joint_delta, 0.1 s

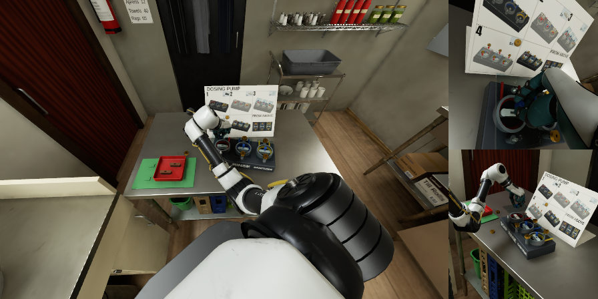R joints 23 9 95 -27 -103 61, 480 -384 141, 1 0 -100, 30 -96 0, 4, tips 15 35 124, 24 55 126, 6 53 125, -10 43 56, -22 42 51. Torso joints 444. Base. Head -40 50. Camera 51 -54 682, 49 -41 -77, -64 -77 0

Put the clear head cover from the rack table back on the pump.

R484511508503483524496t501510496i498494498m500495498r500500500l501499501 B500500500
